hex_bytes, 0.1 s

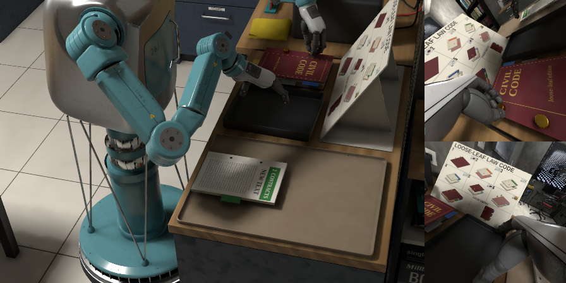R 83 1040 1469, 11 94 31, 94 0 -33, 96, tips 15 -12 123, 21 106 124, 4 106 125. L 250 1092 1780, -1 100 0, -51 -1 86, 12, tips 15 -33 125, 24 -61 125, 6 -59 125. Base. Camera 1143, -3 63 78, 100 5 0

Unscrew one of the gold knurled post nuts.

8008008008008008000008008008008008008008008008007F97FF7E67FF8087F3ED2800800800800800800800800800800800800
